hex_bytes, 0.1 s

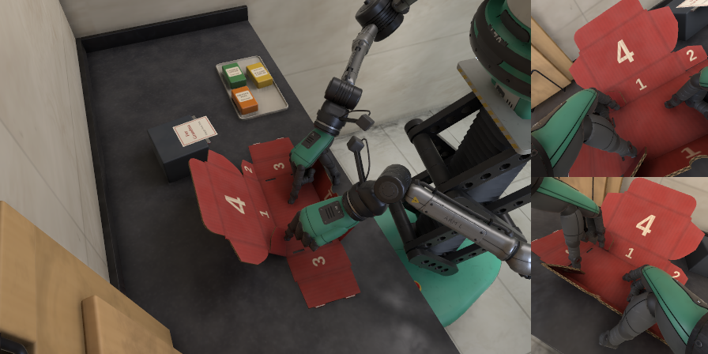R 111 732 531, 18 93 -34, -89 1 -45, 71, tips 16 -10 122, 15 108 123, 6 44 74, -10 40 66, -21 39 59. L 88 712 412, -10 98 16, 96 5 29, 49, tips 15 -3 127, 15 -92 127, 6 -43 72, -10 -40 64, -21 -39 57. Base. Camera 743, 0 79 61, 100 0 0

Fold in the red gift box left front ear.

80080080080080080069F80080080080080080080080080080080080080080080078F7F87C97FA7F58058468067EE8048008008008068007F18018017F2800800800800800800
